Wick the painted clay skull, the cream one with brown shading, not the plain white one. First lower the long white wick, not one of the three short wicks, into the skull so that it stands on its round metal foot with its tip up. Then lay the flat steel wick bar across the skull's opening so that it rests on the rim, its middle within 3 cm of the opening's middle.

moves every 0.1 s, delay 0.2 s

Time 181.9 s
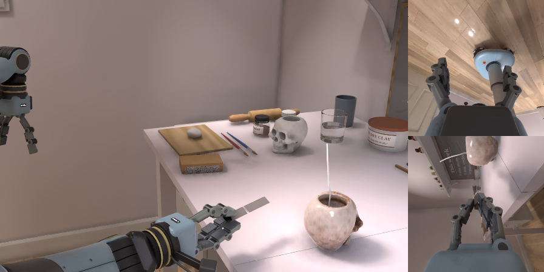C519 R511597417576505564496600497008e438558317 L375603510494599487590500456104e344557447

R546483485500511500500
R542488495500509500500
R536494504
R531500512
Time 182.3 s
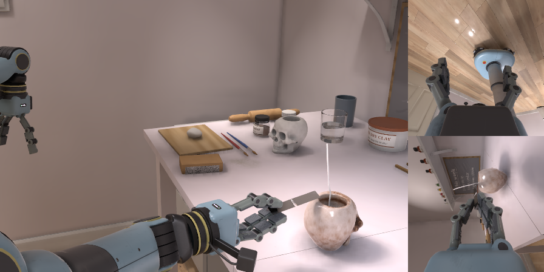C519 R530589410585505553496600497008e453553313 L376603510494599487590500456104e344557447

R528503517
R523504517
R518504514
R510502507
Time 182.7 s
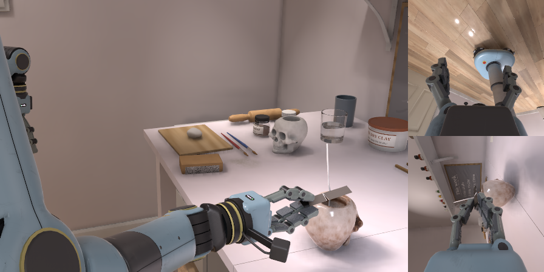C519 R543588413587505549496600498008e461555320 L376603510494599488590500456104e344557446

hold
hold
hold
R500500500
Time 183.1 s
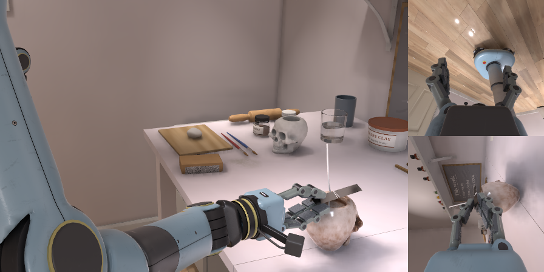C519 R548589417587505549496600497008e463556324 L376603510493599487590500456104e344557446

R499503500
R497507501
R496510501
R497509501
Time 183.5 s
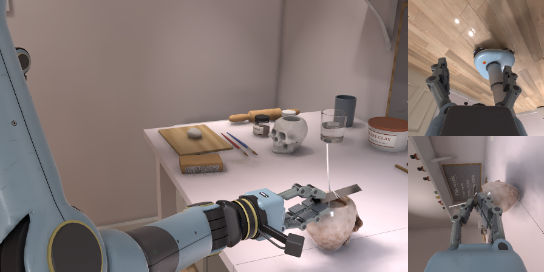C519 R547590417587505549496600497008e463557325 L376603510494599487590500456104e344557446

R498507500
hold
R500502499500500500500
hold
